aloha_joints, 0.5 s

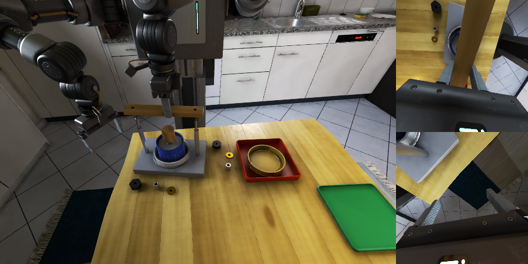R joints 96 37 -119 122 -66 -8 111, 409 -256 881, 0 0 -100, 87 -49 0, 110. L joints 110 -1 -106 107 -68 16 104, 412 -7 1010, 0 0 -100, -100 7 0, 37. Torso joints 752. Base. Camera 871 104 1324, -75 -4 -66, -3 100 -3
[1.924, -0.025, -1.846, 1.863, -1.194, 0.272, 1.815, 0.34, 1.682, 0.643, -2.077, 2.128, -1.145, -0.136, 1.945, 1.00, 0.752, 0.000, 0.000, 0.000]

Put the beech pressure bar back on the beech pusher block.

[1.899, -0.026, -1.860, 1.864, -1.188, 0.244, 1.814, 0.23, 1.682, 0.643, -2.077, 2.128, -1.145, -0.136, 1.946, 1.00, 0.752, 0.000, 0.000, 0.000]
